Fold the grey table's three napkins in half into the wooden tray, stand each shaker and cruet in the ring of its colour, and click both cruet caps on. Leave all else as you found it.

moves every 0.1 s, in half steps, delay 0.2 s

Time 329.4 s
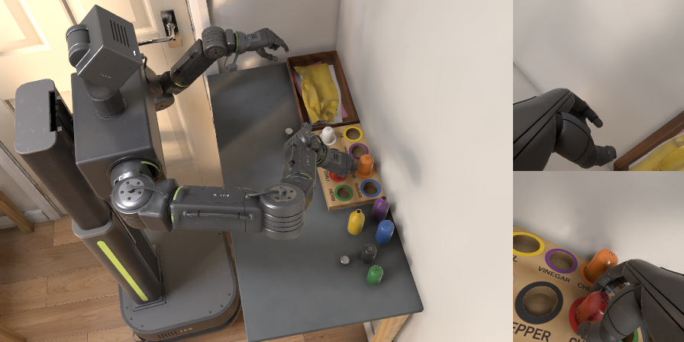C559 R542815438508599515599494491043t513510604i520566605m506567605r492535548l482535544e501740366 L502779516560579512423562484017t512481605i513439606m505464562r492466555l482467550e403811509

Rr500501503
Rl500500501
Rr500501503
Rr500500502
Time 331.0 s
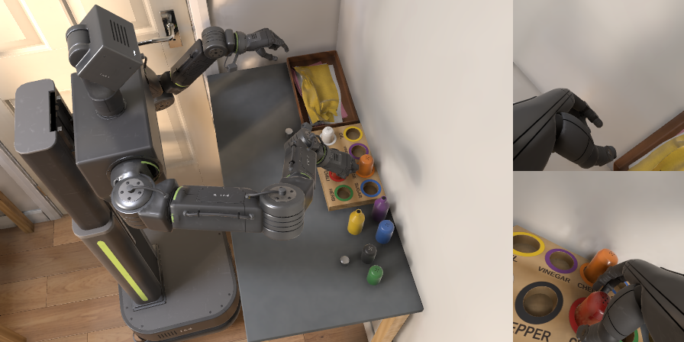C559 R542815438508599515599494491048t513509604i520569605m506569605r492534556l482533550e501740366 L502779516560579512423562484017t512481605i513439606m505464562r492466555l482467550e403811509

hold
R498484500
R498468500
R498448500
R494438496
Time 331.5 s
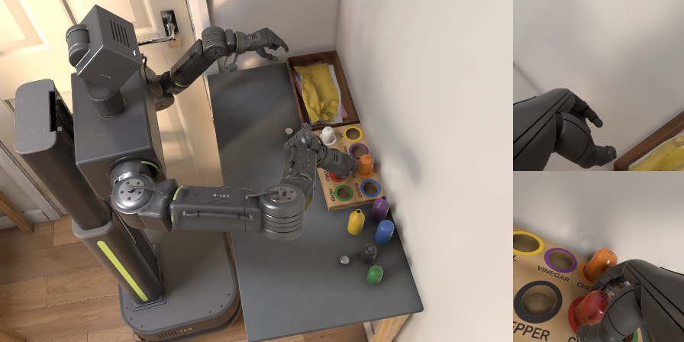C559 R542815437508599515599494491048t513509604i520569605m506569605r492534556l482533550e501740366 L502779516560579512423562484017t512481605i513439606m505464562r492466555l482467550e403811509

R487434481494500500500e494456477
R479436462488498497500e490448469
R471444440483496493500
R466454419479494490500
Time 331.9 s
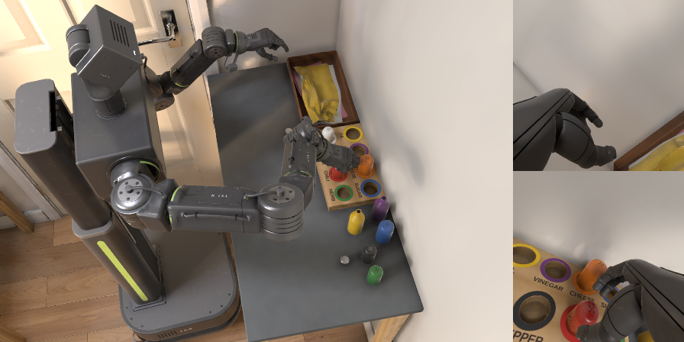C559 R542806437508599514599493491048t513509604i520569605m506569605r492534556l482533550e500735364 L502779516560579512423562484017t512481605i513439606m505464562r492466555l482467550e403811509

R468466399479494492500
R475474386482494495500e467474407
R488482377488494497500e458482396
R498488371494496500500e449490388
